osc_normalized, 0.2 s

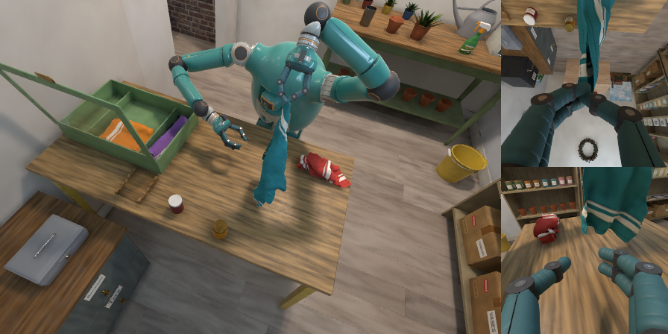R 405 -21 132, 3 95 -30, 100 -4 -1, 36, tips 0 -27 146, 12 26 147, -12 26 147. L 494 168 533, 70 12 -71, -18 98 -1, 0, tips 0 2 142, 12 0 144, -12 -5 146. Base. Camera 1080 342 1021, -53 -23 -81, -52 85 9

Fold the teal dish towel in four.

[0.000, 0.000, 0.000, 0.000, 0.000, 0.000, 0.43, 0.000, 0.000, 0.000, 0.000, 0.000, 0.000, 0.000, 0.000, 0.000, 0.000, 0.000, 0.000, 0.000, 0.000, 0.000, 1.00, 0.000, 0.000, 0.000, 0.000, 0.000, 0.000, 0.000, 0.000, 0.000, 0.000, 0.000, 0.000]
